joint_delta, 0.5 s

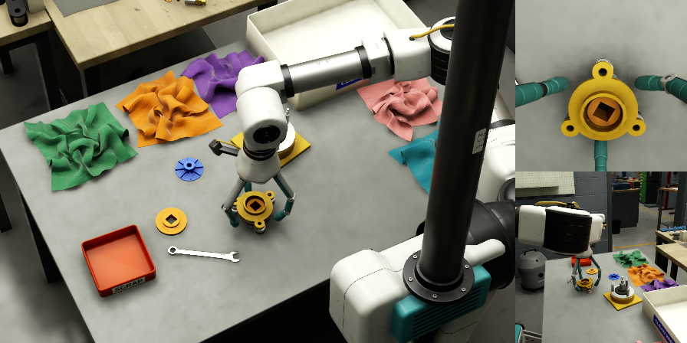R joints 93 25 -98 99 -100 79 -31, 498 7 26, 0 0 -100, 28 -96 0, 83, tips 0 -47 199, 42 25 200, -42 24 200. Torso joints 195. Base. Camera -283 482 1468, 49 -30 -82, -45 -89 6

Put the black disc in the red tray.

R572525554515578572476491t500504500i497497499m505498499 B500500500
